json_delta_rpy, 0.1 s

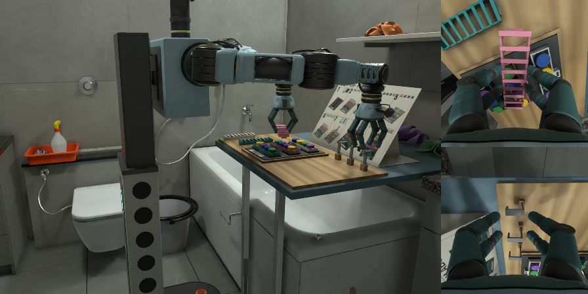R 602 -251 98, 0 0 -100, -100 0 0, 44, tips 19 -30 131, 19 30 131, -19 30 131, -19 -30 131. L 466 61 95, 0 1 -100, 92 -39 0, 32, tips 18 24 130, 19 -24 131, -19 -25 130, -19 24 130. Base. Camera -218 -1133 380, 33 91 -26, 94 -34 0

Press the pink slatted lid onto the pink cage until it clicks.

{"left": {"position": {"x": -4.0, "y": -11.7, "z": -2.2}, "rotation": {"roll": 0.1, "pitch": 0.0, "yaw": 4.7}, "grip": 0.16}}
